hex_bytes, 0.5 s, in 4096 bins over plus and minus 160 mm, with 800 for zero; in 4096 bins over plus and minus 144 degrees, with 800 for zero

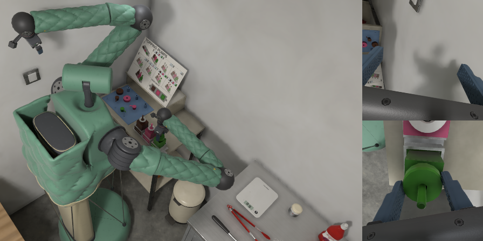R 105 1591 1182, 0 100 0, 49 0 87, 54. L -549 964 1192, -19 83 53, -68 -50 54, 110. Base. Camera 1713, 11 76 64, 99 -15 0

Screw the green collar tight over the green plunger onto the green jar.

7FF8018057FF7FF7DD5F5800800800800800800000800800800
